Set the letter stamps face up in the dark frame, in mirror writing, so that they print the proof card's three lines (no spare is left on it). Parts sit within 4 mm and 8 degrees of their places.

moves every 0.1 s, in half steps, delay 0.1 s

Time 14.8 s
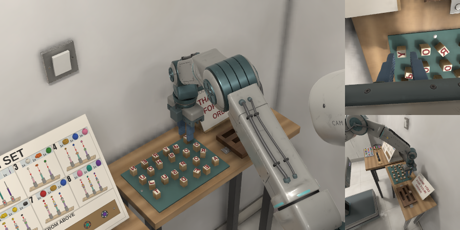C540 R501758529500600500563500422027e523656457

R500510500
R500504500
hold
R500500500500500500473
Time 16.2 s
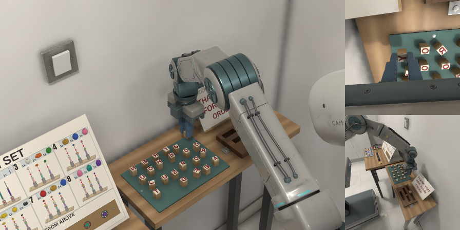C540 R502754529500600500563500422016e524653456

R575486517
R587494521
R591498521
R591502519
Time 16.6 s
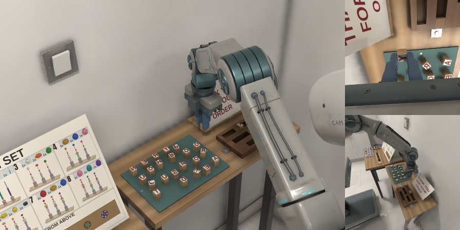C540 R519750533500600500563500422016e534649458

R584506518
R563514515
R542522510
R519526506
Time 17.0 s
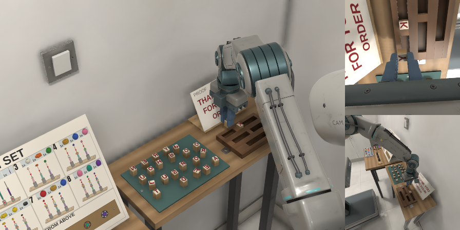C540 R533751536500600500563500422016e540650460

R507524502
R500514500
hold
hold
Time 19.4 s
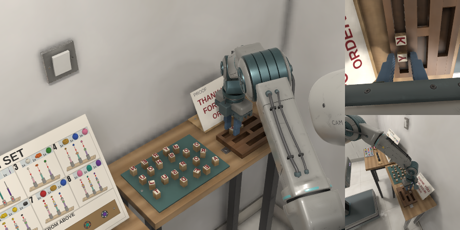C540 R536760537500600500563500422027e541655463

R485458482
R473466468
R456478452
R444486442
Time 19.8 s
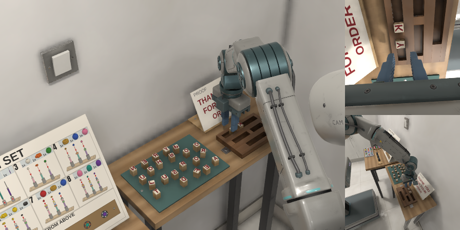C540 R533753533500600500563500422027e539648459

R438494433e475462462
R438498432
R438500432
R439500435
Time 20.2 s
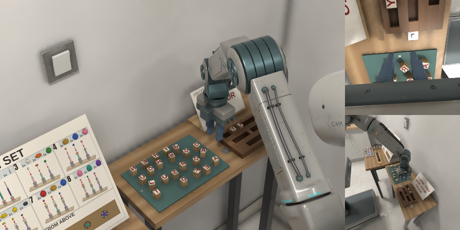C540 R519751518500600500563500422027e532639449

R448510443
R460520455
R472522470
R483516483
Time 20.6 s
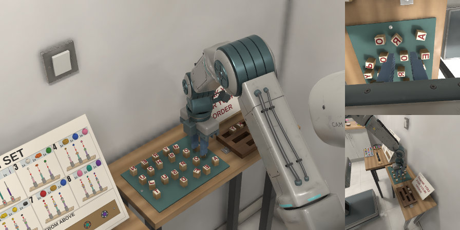C540 R509753508500600500563500422027e527637445

R493510492
hold
hold
hold
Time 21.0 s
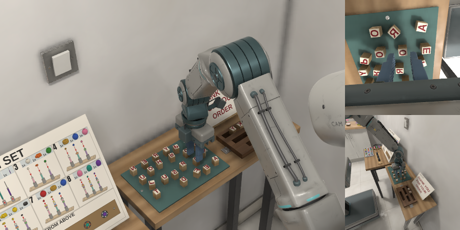C540 R507756506500600500563500422027e525637445

R502510499
R502520499
R502522499
R500518500501500502500
R500510500
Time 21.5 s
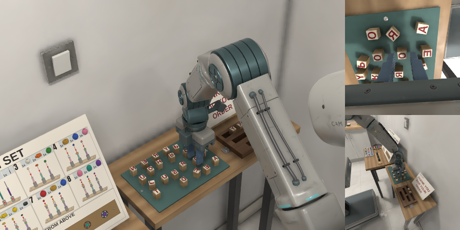C540 R507759506500600500563500422027e525639446

R500506500
hold
R499500498500500500473
hold
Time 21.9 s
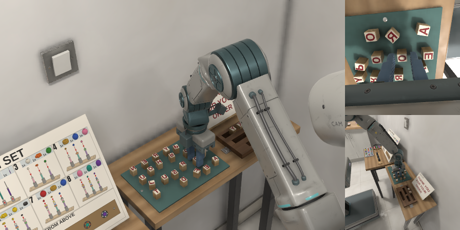C540 R507761506500600500563500422027e525640447

R500500500
hold
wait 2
R500478500
R501456502
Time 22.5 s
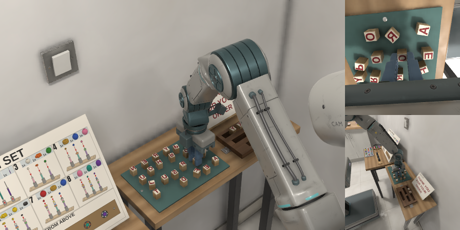C540 R507761506500600500563500422016e525640447

R511450511
R522462524
R540476545
R555486560
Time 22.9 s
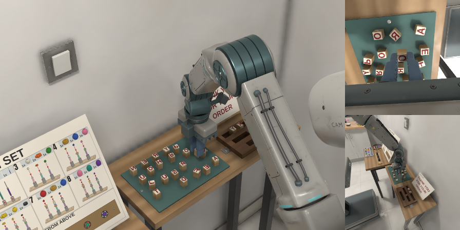C540 R510751509499600500563500422016e529636446

R566494573
R568500577
R566504573
R562506567
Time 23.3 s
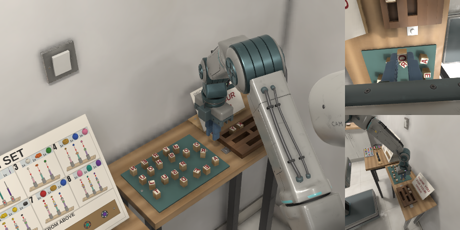C540 R522750522499600500563500422016e534641452

R548514553
R531522535
R515526516
R504524505
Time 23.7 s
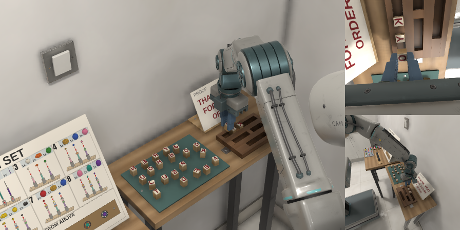C540 R533753533499600500563500422016e540649459

R500514500
hold
R500500500
hold
hold
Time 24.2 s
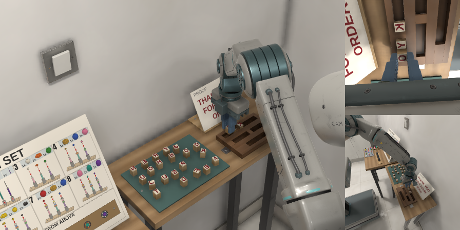C540 R533756534500600500563500422016e540651460

R500504500
R500508500
R500510500
R500510500
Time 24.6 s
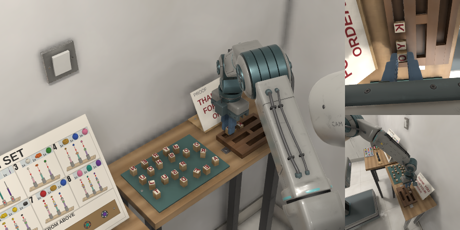C540 R533758534500600500563500422016e540652461

R500512500
R500512500
R502512499
R502508499
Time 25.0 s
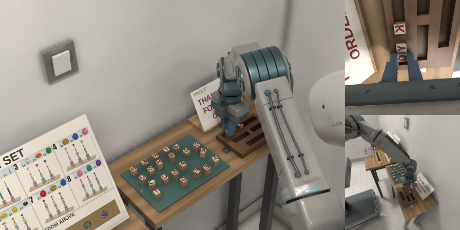C540 R533760534500600500563500422016e540653461

hold
hold
R500502500500500500511
hold
R500500500
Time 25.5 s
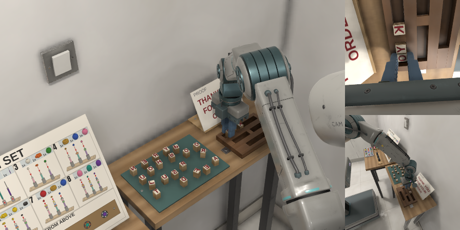C540 R533760534500600500563500422024e540653462

hold
hold
hold
R497480499
R494464496499502498500
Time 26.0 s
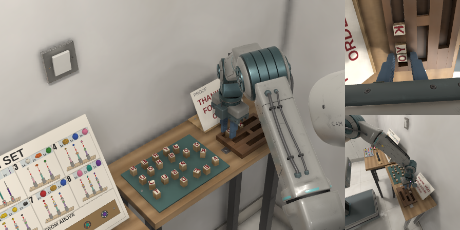C540 R533760534500600500563500422027e540653462

R483460483
R466468468500502500500
R447476451500502500500
R437486441500504500500
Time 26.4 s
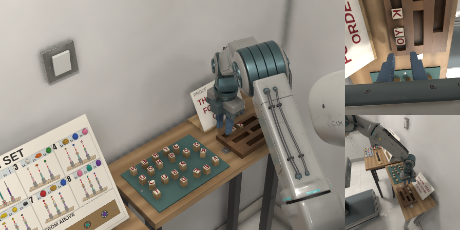C540 R528753530500600500562500421027e538647458

R430494434
R430498433500502500500
R429498431500502500500
R427500431500504500500
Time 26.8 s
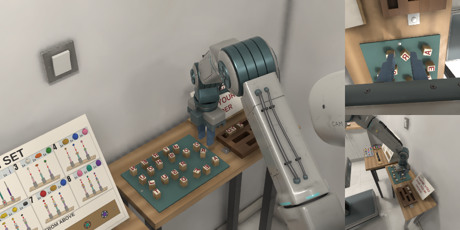C540 R513751516500600500560500420027e530640449

R427500431
R429500431e469482465
R430498433500502500500
R433502436498504501500
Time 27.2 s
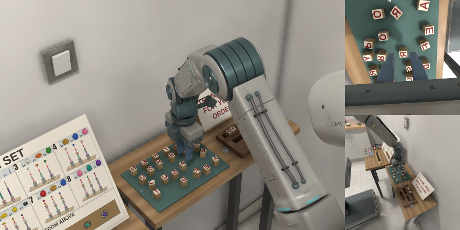C540 R498751501500600501559500419027e522635441

R440512444
R453520454500502500500
R469520469500504500500
R481516484
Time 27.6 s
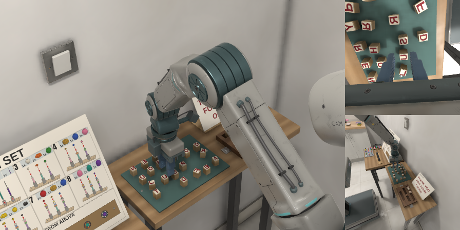C540 R486754490500600500557500418027e515634435

R493510494
hold
hold
R500500500
R500502500
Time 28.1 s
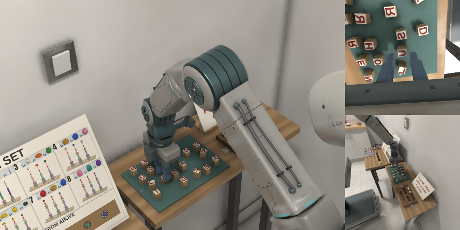C540 R484756489500600500556500417027e513635434

R500508500
R500516500
R498520501
R498518501
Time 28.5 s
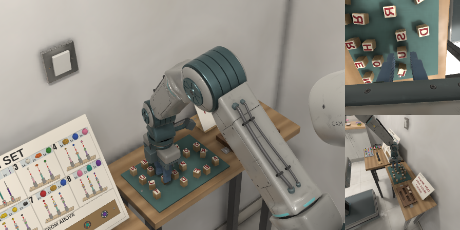C540 R484758489500600500556500417027e512636435

R500512500
hold
hold
R500500500500500500473
hold
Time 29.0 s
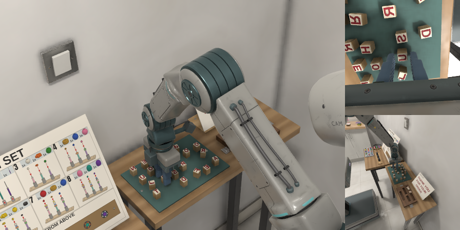C540 R484760489500600500556500417027e512638436

hold
hold
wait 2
R500478500
R503456501
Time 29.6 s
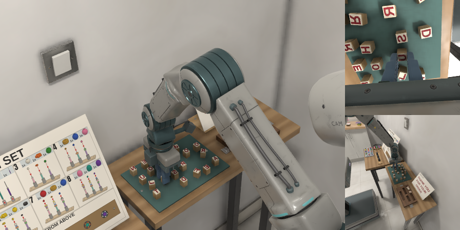C540 R484760489500600500556500417016e512637435

R512452508
R524462523499498498500
R544476543
R561486558500496500500
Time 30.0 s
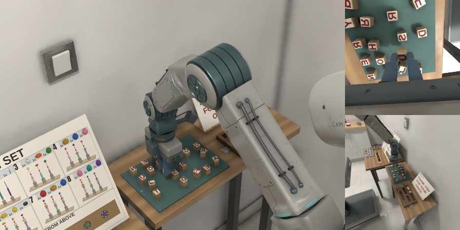C540 R486752491500600500556500417016e515634434

R571494569
R577498573500496500500
R578500575
R577500573500498500500
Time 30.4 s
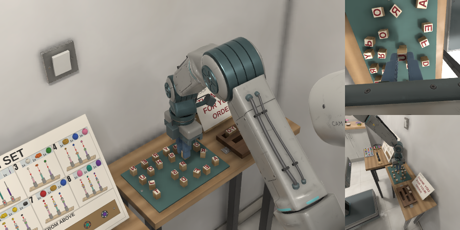C540 R501750505500600500558500419016e522635441

R577500573500496500500
R577500573
R574502570502496499500
R569506564
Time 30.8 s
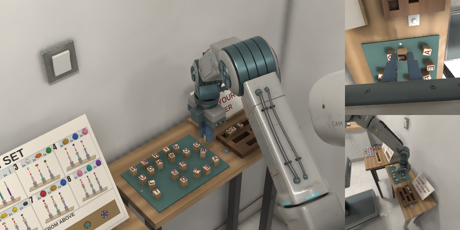C540 R518750520500600499560499420016e531641451

R553514549500498500500
R534524534501498502500
R515528516
R504524505502498499500
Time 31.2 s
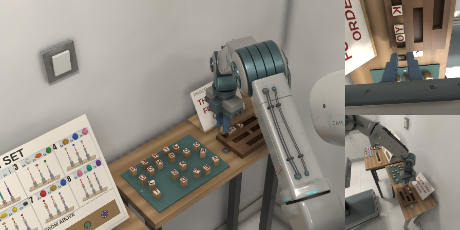C540 R529753531500600500562500422016e537647458

R500514500
R500504500500500500500
hold
R499500498
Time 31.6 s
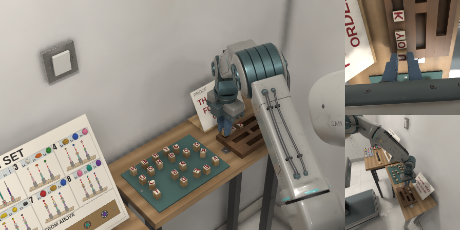C540 R530756532500600500563500422016e537649459

hold
R500504500
R503508503
R503510503
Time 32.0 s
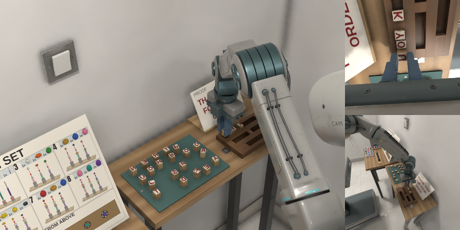C540 R530756531500600500562500422016e537650459

R502512499
R499512498
R500512500
R500512500
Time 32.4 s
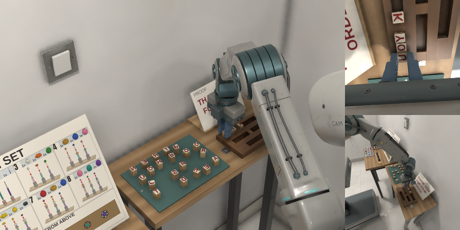C540 R530759532500600500562500422016e537651460

R500508500
hold
hold
R500502500500500500511
